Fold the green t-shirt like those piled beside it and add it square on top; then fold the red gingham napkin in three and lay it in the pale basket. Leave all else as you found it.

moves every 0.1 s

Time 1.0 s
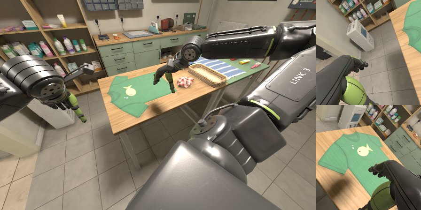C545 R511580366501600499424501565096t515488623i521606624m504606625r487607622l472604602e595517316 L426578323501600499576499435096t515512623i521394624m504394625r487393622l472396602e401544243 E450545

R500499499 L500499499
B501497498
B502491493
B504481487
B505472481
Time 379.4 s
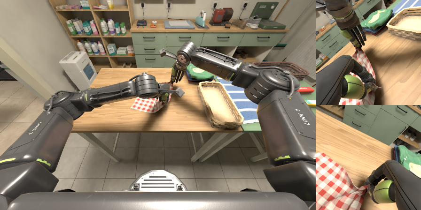C550 R526601386483598488517515598000t510556617i519555625m503560627r488551622l473552609e586553314 L514602344514599504469508405000t516456623i522448626m508449626r487453621l472451609e423573313 E500550

R511509496 L512510496500498503500
R512509496498500499500 L512510496501498503500
R512509496 L512509496501499503500
R512510496498500499500 L512509496500499503500
R511510496498500499500 L513510495500498503500
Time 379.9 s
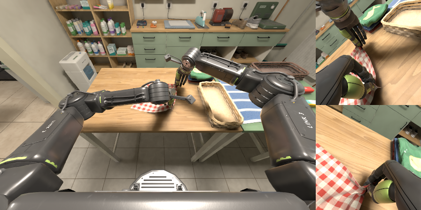C550 R533607384484598485517518597000t510556617i519555625m503560627r488551622l473552609e590556312 L521608343508600505471507405000t516456623i522448626m508449626r487453621l472451609e432575315 E500550

R511509496498500499500 L512510496500498504500
R511508496498500498500 L511508496500499504500
R509507497498500498500 L510507496501499503500
R507505497498500499500 L508505497501499502500
R505503498499500499500 L505504498500499502500
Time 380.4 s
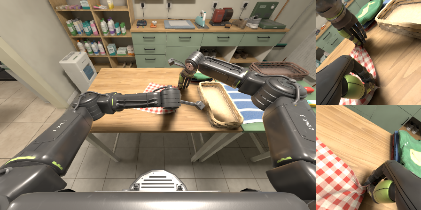C550 R538612383486597481517521596000t510556617i519555625m503560627r488551622l473552609e593558311 L527613341502600506472506404000t516456623i522448626m508449626r487453621l472451609e441577316 E500550

R502501499
L499500499500500500500
hold
L499498499
hold
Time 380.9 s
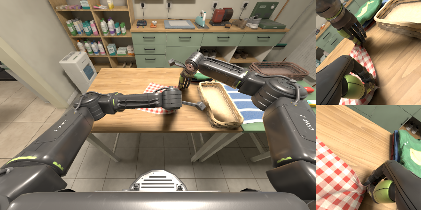C550 R539612383486597482518521596000t510556617i519555625m503560627r488551622l473552609e593558311 L527613341501600505472506404000t516456623i522448626m508449626r487453621l472451609e442577316 E500550

hold
R498498499
L498499499
R498498499
hold
hold
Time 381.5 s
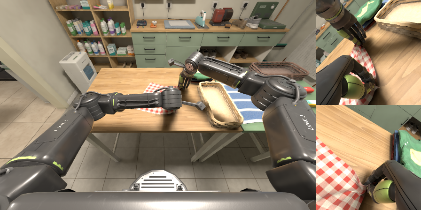C550 R538612383486597482517521596000t510556617i519555625m503560627r488551622l473552609e593558311 L527613341501600505472506404000t516456623i522448626m508449626r487453621l472451609e442577316 E500550

hold
R500499499
R500500499 L500501498
R501501500500500499500 L500503497500501500500
R502502500 L501504496
R501503500499501499500 L502504496500501500500
R501503500 L502504496e501500500
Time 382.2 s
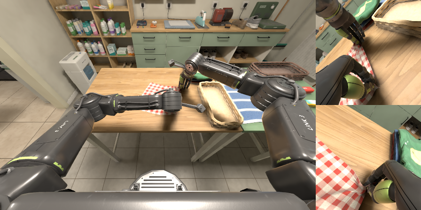C550 R539613383487597481518521596000t510556617i519555625m503560627r488551622l473552609e592559311 L527615340501600505471505404000t516456623i522448626m508449626r487453621l472451609e442578315 E500550

R501502500500501499500 L501504496500501500500e501499500
R502502500 L501504496
R501502500500501499500 L502504495500501500500
R502502500500501498500 L502504495
R501501500 L501503496
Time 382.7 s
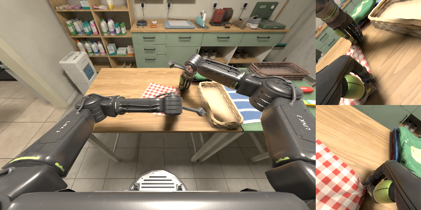C550 R540615384488597481520521596000t510556617i519555625m503560627r488551622l473552609e592559311 L529618338502600505470505405000t516456623i522448626m508449626r487453621l472451609e443579315 E500550

R500500501t508515491 L500502496500501500500
R500499503t507507497i501488495m502489495r500503500l500503500 L499502495t503478489i497514493m497507495r500496501l500497500
R501498505t505490504i501497498m501496497r500507500l499506500 L498501493t501494497i498504497m496500497r500493500l500493500
R501497506t504476507i501508500m501503498r500509499l500509500 L497501492t500513501i500490500m498489500r500486500l501488500
R501496505t505476507i500507501m501501498r500508500 L497501494t500510502i501498499m499494500r500492500l500492500
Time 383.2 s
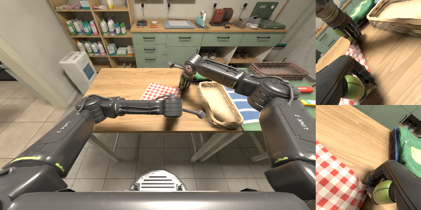C550 R541616385489598481520521596000t511553618i521554624m503560627r488555622l472557609e590560312 L529619336502600506469506405000t515456623i520444626m504446626r487448622l472446609e442580315 E500550

R500497504t506471505i500514501m501507499r500509500l501509500 L498500496t500519501i501489499m499486500r500487500l500487500
R499498502t502488501i500507500m500504500l500507500 L498500496t500513501i500494500m499494500r500495500l500493500
R500498502t500493500i500507500m500507500r500508500l500509500 L498500496t500519500i500490500m500491500r500490500l500491500
R500498502t499499500r500506500 L498500496t500515500i500496500m500496500r500495500l500494500
R499498502t499499500l500504500 L498501496t501517500i500494500m500493500r500492500l500492500
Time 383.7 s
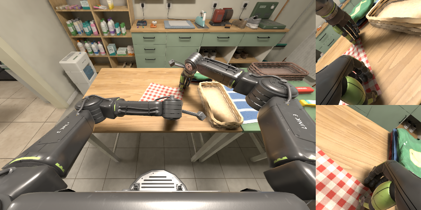C550 R541615388489598481520521596030t516524625i521569625m504569625r488569621l472571609e589559313 L528619334502600505469506405031t515478624i521431625m504431626r487431622l472430609e442580315 E500550

R499498502 L498501496t501513500i500494500m500494500r500494500l500493500
R500498502 L497501496t501512500i500494500m500495500r500494500l500494500
R500498502 L497501496t500508500
Lt500504500
R500497500 L499500499t500501501
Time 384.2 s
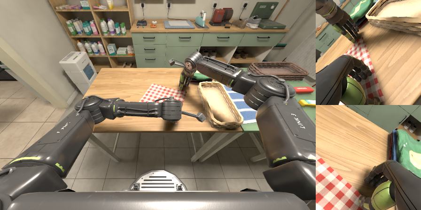C550 R541615389489598481520521596031t515524625i521569625m504570625r488570621l472572609e588559313 L528618333502600505469505405050t515490623i521425625m504425626r487424622l472422609e442580314 E500550

R500492501 L499495499t500499501
R500487503 L499489499t500498501
R499480504e494488504 L499481499t500494501
R499475504 L499476499t500493500e502486505
R499475502501499499500 L497474499500501500500
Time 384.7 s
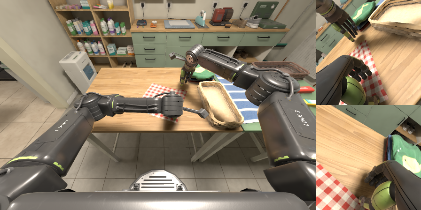C550 R542607391489598481520521596031t515524625i521569625m504570625r488570621l472572609e587554314 L527611333502600505469505405045t516485625i521424625m504425626r487424622l472422609e443576316 E500550

R499478500502498499500 L495474500500502500500
R499480497503495499500 L488477500499504500500
R500481495504493498500 L482478500499507501500
R501482493505490497500 L476478501499510501500
R501484492507487497500t500498500i500502500m500502500r500502500l500502500 L471479501498512501500
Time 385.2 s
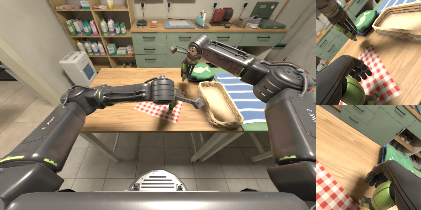C550 R542597390493599486512515598031t515524625i521569625m504570625r488570621l472572609e591550312 L522600333501600504461504408042t516482624i521424625m504425626r487424622l472422609e434570316 E500550

R501485492507486497500 L467481501498514501500
R501486492507485498500t500499500r500501500 L466483502499515501500
R502488492506485498500 L465485503499515501500
R503489492505485499500 L466487502499515501500
R502490493503486500500 L468489502499514501500e464493483
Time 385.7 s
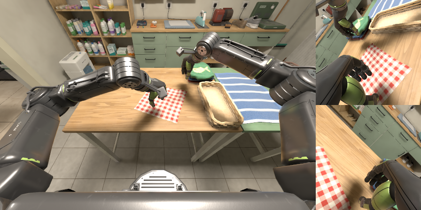C550 R544590387500600499482501598034t515522625i521571625m504571625r488572622l472574609e600549307 L502590335500600501435501424042t516482624i521424625m504425626r487424622l472422609e413566310 E500550

R502491494502487500500t500498500i500502500m500502500r500502500l500502500 L470490503499513500500
R502492494501486500500 L471491505500513500500
R503492494500486500500t500496500i500503500m500503500r500503500l500504500 L470493506500514501500
R502493494499486500500 L471493507500514501500
R502493494499486500500i500502500m500502500r500502500 L471493508500514500500
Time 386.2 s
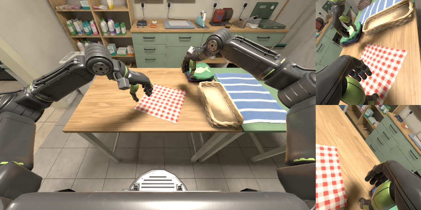C550 R545586384501600500459500591040t515520625i521574625m504574625r488575622l472577609e604550305 L487586338500600500419500441042t516482624i521424625m504425626r487424622l472422609e398564301 E500550

R503494495500486500500e502499499 L470494509500515500500
R503495495500485500500e503499497 L470494510500515501500
R502496494500486500500 L473496510500514501500
R502497495500488500500 L476497509500513500500
R501496496500490500500 L481498507500511500500
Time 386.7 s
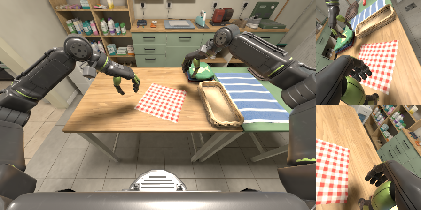C550 R546583381501600500434500575042t515518624i521575625m504576625r488576622l472578609e605550304 L470583344501600500405501467042t516482624i521424625m504425626r487424622l472422609e392564295 E500550

R501498497500493500500 L486499504500507501500
R501499498500496500500 L493499502500504501500
hold
hold
hold
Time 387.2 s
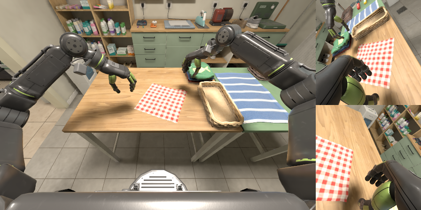C550 R547583381501600500429500571042t515518624i521575625m504576625r488576622l472578609e605550304 L467583346500600500403500475042t516482624i521424625m504425626r487424622l472422609e392564295 E500550

hold
hold
hold
L501500499
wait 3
B504500500
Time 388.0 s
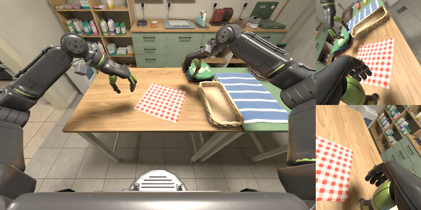C550 R547583381501600500429500571042t515518624i521575625m504576625r488576622l472578609e605550304 L467583346500600500403500474042t516482624i521424625m504425626r487424622l472422609e392564295 E500550

B514499500
B526497500
R501503503 L500501504 B534496500
B533496500
B523498500
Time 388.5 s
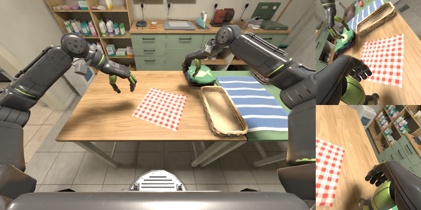C550 R547584381501600500429501571042t515518624i521575625m504576625r488576622l472578609e605550303 L467584346500600500403500474042t516482624i521424625m504425626r487424622l472422609e392564294 E500550

hold
hold
hold
hold
hold
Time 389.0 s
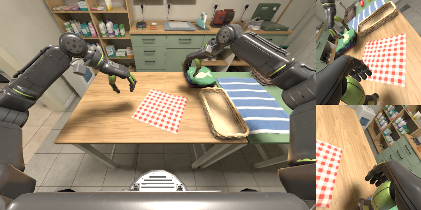C550 R547582381501600501429500571042t515518624i521575625m504576625r488576622l472578609e606550305 L467583346500600501403500474042t516482624i521424625m504425626r487424622l472422609e392564296 E500550

hold
hold
hold
hold
hold
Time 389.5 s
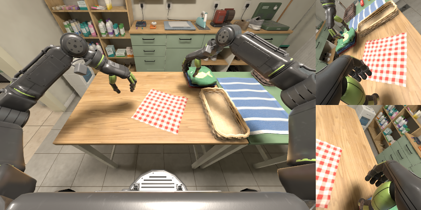C550 R547583381501600500429500571042t515518624i521575625m504576625r488576622l472578609e606550304 L467583346500600500403500475042t516482624i521424625m504425626r487424622l472422609e392564295 E500550

R495502500500499500500 L501502499500502500500
R488505500500497500500 L502505497500504500500
R481507499500496500500 L503508495500507500500
R476508498501495501500t500502500r500498500l500498500 L504509494500509499500m500501500r500502500l500502500
R472510498501494501500t500507499i500497500m500499500 L505511493500510499500t500494499i500503499m500502499
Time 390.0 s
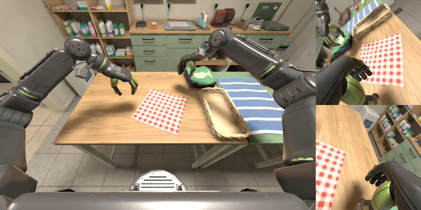C550 R539587381500600500425500566042t515519624i521575625m504576625r488576622l472578609e602552306 L468587344500600500401500484042t516482624i521424625m504425626r487424622l472422609e393566295 E500550

R470512499501494501500t500501500i500499500m500499500 L506512492500511499500t499498500i500502500m500501500
R469512499501494501500t500506499i500497500m500498500 L506513493500511499500t500492499i499504500m500503500
R469513499501493501500t500499500i500499500m499500500r500498500l500498500 L506514493500511500500t500499500i500502500m500502500r500502500l500502500
R469513499500493500500t500505500i500497500m500499500e479505510 L505513492500512500500t500493499i500503499m500502499
R469512499500493500500t500498500i500499500e478503510 L505513492500512499500t500502501i500500501m501500500
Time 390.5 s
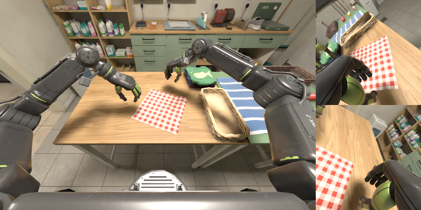C550 R522594381499600501417499556035t515524624i521572625m504574625r488573622l472575609e592556312 L471595340502600500400502506032t515476624i521429625m504428625r487427622l472425609e395571296 E500550

R469512499501493501500m500498500 L506513493500511499500i500499501
R469512499501494501500t500500501i500498500m500496500r500497500l500497500 L506513492500511499500t500501501i500502501m500502501r500503500l500503500
R469511499501494501500t501508499i500496499m500499499 L506512492500512500500t500494499i500504499m500502500
R470512499501493501500t500502500i500498500m500497500r500498500 L506513493500512500500t500499500i500502500m500502500r500502500l500502500
R472511499500494501500t501510498i500494499m500496500 L506512494500510499500m500501500
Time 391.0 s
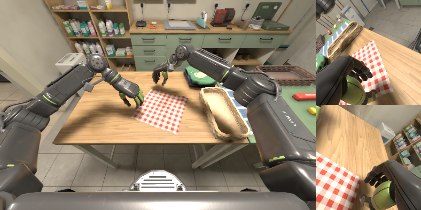C550 R505600381497600502411497545027t516527624i521569625m504571625r488570621l472572609e579559316 L474601337503600499404503528028t515473624i521431625m504430625r487430622l472428609e399575298 E500550

R475510498500495501500t499497501i500501501m500498501 L505511494500509499500
R481507498501496501500 L504508494500507500500
R488504499501497501500m500501500 L503504496500505500500e503499502
R494502499i500501500 L502502497
hold
